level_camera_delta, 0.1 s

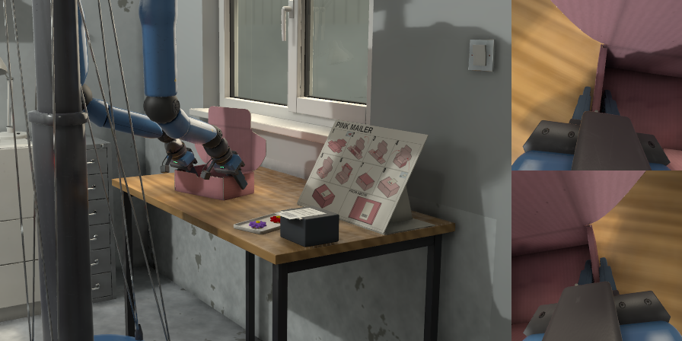R -50 509 2488, 42 78 45, 76 -3 -65, 14. L -223 524 2630, 34 83 44, 74 6 -67, 24. Base. Camera 1312, 0 18 98, 100 0 0

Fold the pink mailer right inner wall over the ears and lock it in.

R499502499499500500498 L499503501503499498500 B500500500
